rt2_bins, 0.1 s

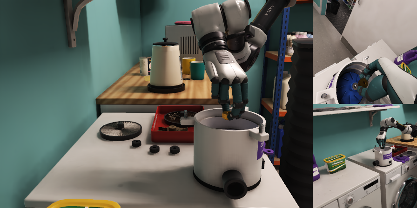R 532 -326 160, 0 0 -100, 83 56 0, 19, tips 15 27 124, 24 59 125, 6 64 125, -10 43 56, -22 42 51. Base. Camera 1133 -267 354, -89 -35 -28, -36 93 -3

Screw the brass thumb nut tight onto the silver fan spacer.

0 128 128 124 128 128 128 242 128 128 128 128 128 128 128 128 128 128 128 128 128 128 128 128 128 128
